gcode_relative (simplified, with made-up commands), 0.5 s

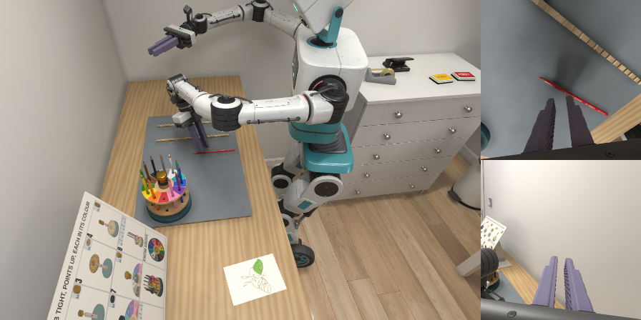R 671 -14 1181, 50 86 -10, 87 -50 1, 13. L 467 171 891, -32 20 -93, -53 -85 0, 20. Base. Camera 248 961 1640, 6 -70 -71, -99 -11 2

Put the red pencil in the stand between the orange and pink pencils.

T2 G91 G1 X7.0 Y0.8 Z-1.3 A-1.1 B-1.7 C20.4 S19.6
